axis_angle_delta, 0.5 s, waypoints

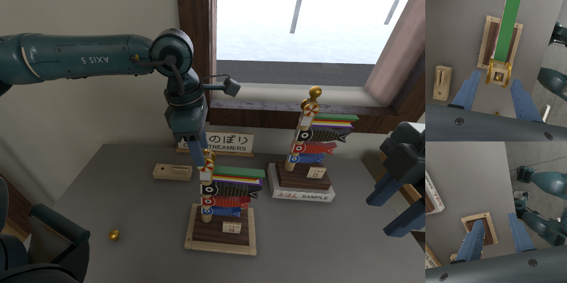R 355 -121 335, -3 6 -100, -94 -35 1, 37. L 388 199 302, 6 -17 -98, -94 -35 0, 47. Base. Camera 107 37 595, 70 34 -63, 43 -90 0

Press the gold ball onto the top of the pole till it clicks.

right position: 0.0 0.0 0.0; rotation: -0.85 -0.15 -0.51 0.2
left position: -3.7 15.0 -9.8; rotation: -0.14 -0.09 0.99 15.7; gripper: 5.6
